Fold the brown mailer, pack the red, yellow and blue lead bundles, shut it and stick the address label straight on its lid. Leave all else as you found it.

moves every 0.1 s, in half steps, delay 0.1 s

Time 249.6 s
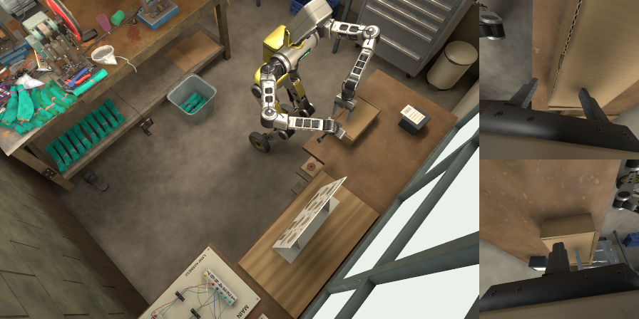C565 R611891464548584526433516572000e514846464 L620908498489592463572482434080e656836581

R500502498
hold
L508478503502500500500
L521436505500500498500
L558424507498498490500
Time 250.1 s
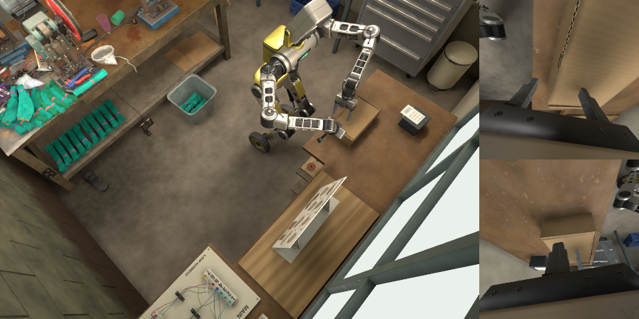C565 R611891464548584526433516572000e514846464 L621905499489592463572482433080e656835581

L595454512495498481500e512472544
L619480514493498477500
L625486515492498474500
L625488517492496474500
L625492517492496474493
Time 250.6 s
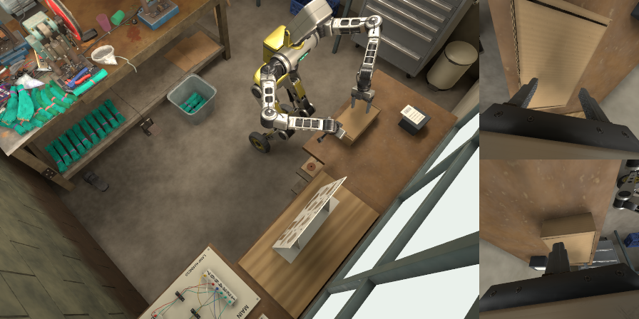C565 R611891464548584526433516572000e514846464 L648894502507590458569465436080e659830593

L625496517492498474500
L625502519492498474492e513508534
L625508519492496474500e510508528
L625512519492496473491
L623514518492498473500
